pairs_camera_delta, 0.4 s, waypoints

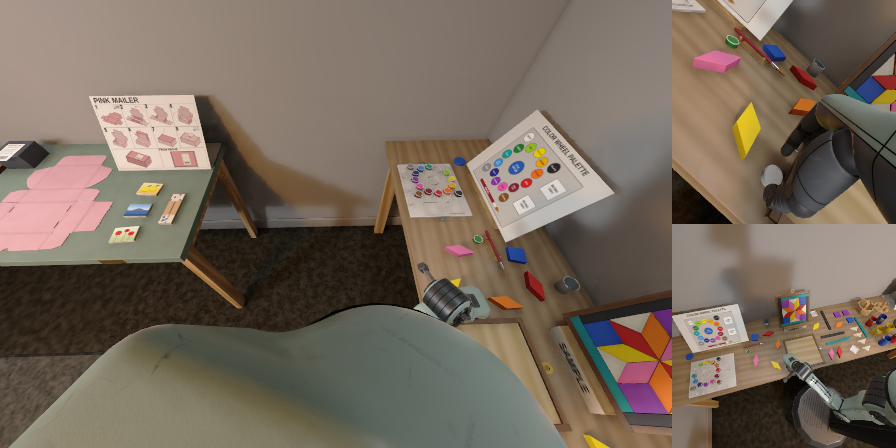R 340 247 702, 0 56 83, 98 -17 12, 27, tips 20 25 148, 19 88 150, 8 52 89, -13 49 80. Base. Camera 765, 0 -57 -82

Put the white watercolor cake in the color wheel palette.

position x=+0 y=+4 z=+4 rotation rx=-0.4 ry=+0.1 rz=+0.2 thumb thumb_x=+0 thumb_y=+0 thumb_z=+0 index index_x=+0 index_y=-1 index_z=+0 middle middle_x=+0 middle_y=+0 middle_z=-1 ring ring_x=+0 ring_y=+0 ring_z=+0 | base forward=+0 left=+0 turn_left=+0.0
